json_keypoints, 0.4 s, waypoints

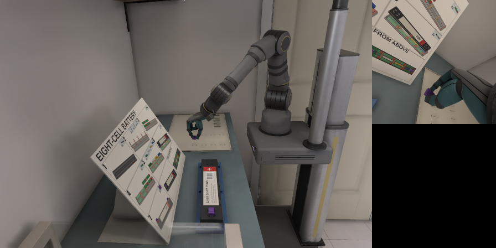R 432 202 948, 2 -1 -100, 90 -43 2, 3, tips 13 28 104, 13 52 105, 6 37 53. Base. Camera 373 1068 1389, 10 -91 -41, -100 -8 -6
{"arm": {"points": [429.7, 202.7, 1067.7, 421.1, 206.7, 947.5, 442.3, 196.7, 947.9], "thumb": [12.7, 28.4, 104.4], "index": [13.1, 52.1, 105.1], "middle": [5.6, 36.9, 53.2]}, "base": [0.0, 0.0, 0.000]}

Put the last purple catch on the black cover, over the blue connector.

{"arm": {"points": [393.7, 277.6, 1066.8, 386.2, 277.9, 946.6, 406.1, 275.8, 947.0], "thumb": [13.7, 39.4, 101.1], "index": [14.7, 41.6, 101.9], "middle": [5.6, 36.9, 53.1]}, "base": [-0.1, 0.0, 0.000]}
